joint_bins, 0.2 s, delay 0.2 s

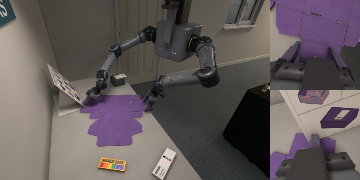R joints 65 31 -91 61 -25 -44 119, 733 -296 29, 69 -28 -67, -37 -93 1, 0. L joints 78 36 -116 116 -37 -29 116, 390 56 23, 23 -35 -91, -66 -75 12, 94. Torso joints 412. Base. Camera 1089 632 760, -59 -59 -55, -71 70 2

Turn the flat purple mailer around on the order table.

128 128 128 128 128 128 128 0 130 127 126 129 129 127 130 255 128 128 128 128
